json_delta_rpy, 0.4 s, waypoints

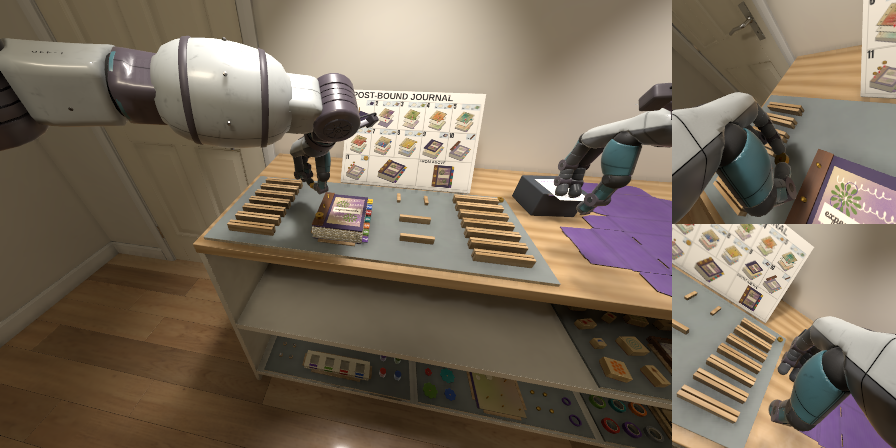R 741 -352 173, 0 0 -100, 100 0 0, 40, tips 22 28 153, 30 88 154, 6 88 154. L 817 182 91, 4 1 -100, -64 -77 -3, 5, tips 24 -39 133, 27 -73 135, 9 -56 79. Base. Camera 265 16 413, 78 15 -61, 18 -98 0

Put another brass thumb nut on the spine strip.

{"right": {"position": {"x": 0.2, "y": 0.1, "z": -0.2}, "grip": 0.34, "thumb": {"thumb_x": 0.1, "thumb_y": 0.1, "thumb_z": 0.0}, "index": {"index_x": 0.0, "index_y": -0.1, "index_z": 0.0}, "middle": {"middle_x": 0.0, "middle_y": 0.1, "middle_z": 0.0}}, "left": {"position": {"x": -24.3, "y": -23.1, "z": -2.2}, "rotation": {"roll": 0.8, "pitch": 0.8, "yaw": 30.5}, "grip": 0.00, "thumb": {"thumb_x": 1.2, "thumb_y": -6.6, "thumb_z": -2.4}, "index": {"index_x": 1.2, "index_y": 6.4, "index_z": -2.8}, "middle": {"middle_x": 0.0, "middle_y": -0.1, "middle_z": 0.0}}, "base": {"forward": 0.1, "left": -0.1, "turn_left": 0.0}}
